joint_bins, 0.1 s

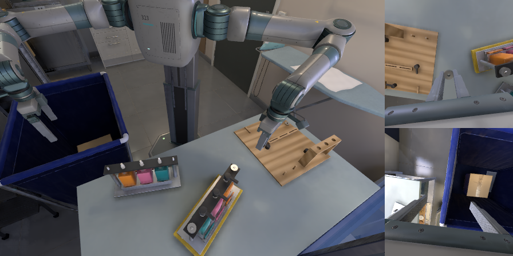R joints 84 57 -92 108 -96 84 -84, 565 -339 230, 0 0 -100, -70 -71 0, 128. L joints 86 96 -101 125 81 -77 93, 360 531 210, 0 0 -100, 89 -46 0, 25. Torso joints 860. Base. Camera 865 381 789, -64 -20 -74, -30 95 1

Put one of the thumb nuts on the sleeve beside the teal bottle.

128 128 128 128 128 128 128 255 130 118 132 129 131 123 141 41 128 128 128 128
